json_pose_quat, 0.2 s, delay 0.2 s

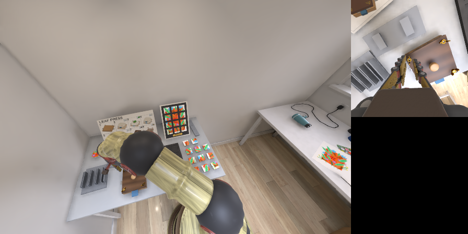R 371 535 91, 1 1 -100, -28 -96 -1, 21. Base. Camera 55 194 924, 68 -5 -73, -6 -100 1
{"arm": {"position": [0.371, 0.535, 0.091], "rotation": [0.006, -0.990, 0.140, -0.003], "gripper": 0.021}, "base": [0.000, 0.000, 0.000]}

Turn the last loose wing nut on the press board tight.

{"arm": {"position": [0.375, 0.547, 0.088], "rotation": [0.006, -0.991, 0.133, -0.002], "gripper": 0.000}}
